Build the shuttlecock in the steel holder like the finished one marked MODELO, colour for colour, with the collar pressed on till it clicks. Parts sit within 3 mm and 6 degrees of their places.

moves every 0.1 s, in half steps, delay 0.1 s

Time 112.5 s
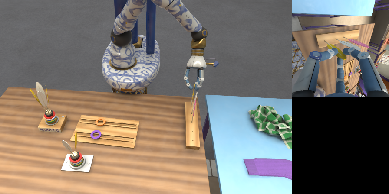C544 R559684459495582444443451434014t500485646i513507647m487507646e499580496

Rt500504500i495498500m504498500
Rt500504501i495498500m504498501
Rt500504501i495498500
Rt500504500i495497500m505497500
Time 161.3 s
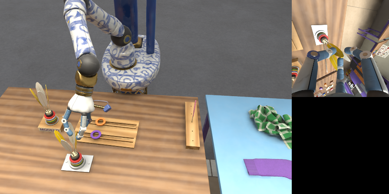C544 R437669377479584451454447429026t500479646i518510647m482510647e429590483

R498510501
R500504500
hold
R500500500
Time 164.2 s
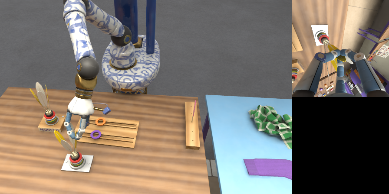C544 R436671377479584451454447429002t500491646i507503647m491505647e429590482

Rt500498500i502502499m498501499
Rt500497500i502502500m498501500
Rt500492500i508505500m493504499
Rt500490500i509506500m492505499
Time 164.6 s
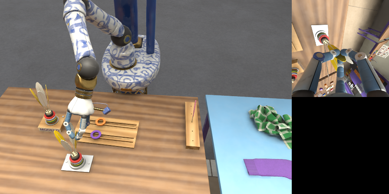C544 R436671377479584451454447429007t500489646i509505646m489506647e429590482

Ri508505500
Rm496502500
hold
hold
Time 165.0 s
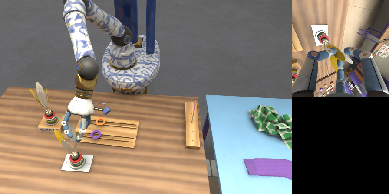C544 R436671377479584451454447429025t500480646i518510646m482510646e429590482

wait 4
R503486500t500493500i505503500m495503500
R506472501t500488500i510506500m490506500e499496506
R508462501t500483500i514509500m485508500
R507460499t500482500i516510500m484510500
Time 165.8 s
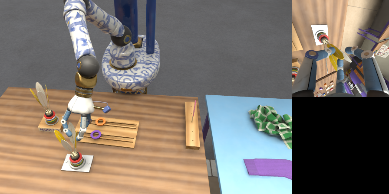C544 R437668377479584451455447429040t500471646i524514646m476514646e429589483

R510456500501498502500t500484500i515509500m484509500
R513458507502496503500i511506500
R520466520507486512500
R526476533514476522500t500498500
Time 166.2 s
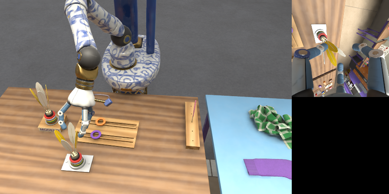C544 R439660378479585451456447428075t500454646i539523646m461523646e431587485

R528486539518470527500
R525494539521470527500e512490509
R522498538521470527500e511494504
R524500537522468526500
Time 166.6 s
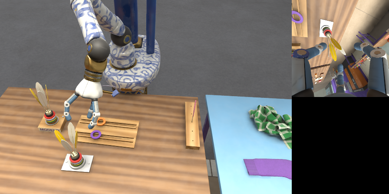C544 R444657385473586456480450415080t500452646i541524646m458524646e435584488

R525500539522468526500
R524500537524470524500
R522500538523472523500
R522500538520474520500
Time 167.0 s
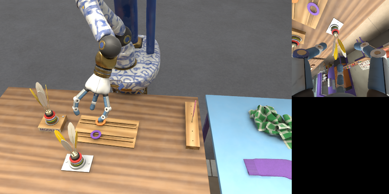C544 R449657393467586463509463407080t500452646i541524646m458524646e438582489

R520500532513482513500
R517500525508492507500
R508502514504498502500
hold
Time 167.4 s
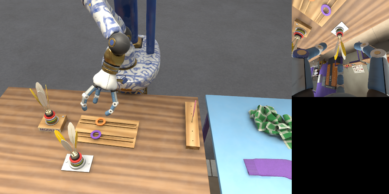C544 R453657401462586467525475407080t500452646i541524646m458524646e441579491

hold
hold
hold
hold
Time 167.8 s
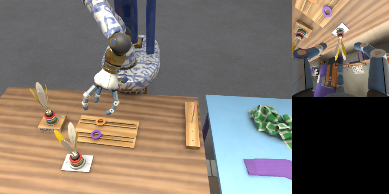C544 R453657401463587467525475407080t500452646i541524646m458524646e441579491

hold
hold
hold
hold
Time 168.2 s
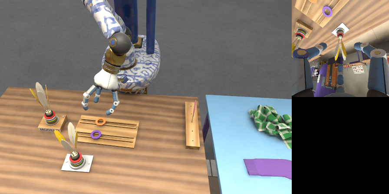C544 R453657401463587467525475406080t500452646i541524646m458524646e441579491

done
